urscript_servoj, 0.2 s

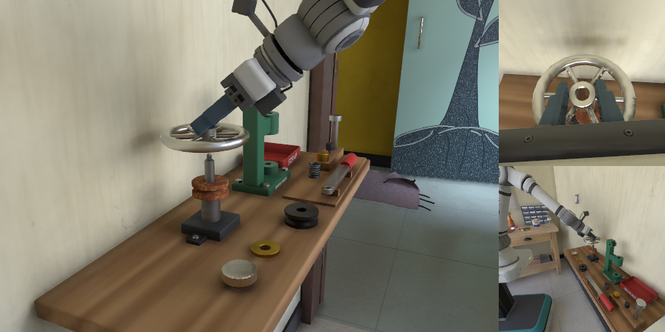R joints 9 22 108 79 30 75, 695 7 176, 66 39 -64, 51 -86 0, 31. Torso joints 426. Camera 214 382 314, 68 -66 -32, -69 -72 0
servoj([0.1626, 0.3914, 1.8898, 1.3777, 0.5264, 1.3051])
rq_move(182)
set_torso([0.426])

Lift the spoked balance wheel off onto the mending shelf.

servoj([0.0988, 0.3580, 1.9387, 1.4163, 0.5025, 1.2828])
rq_move(255)
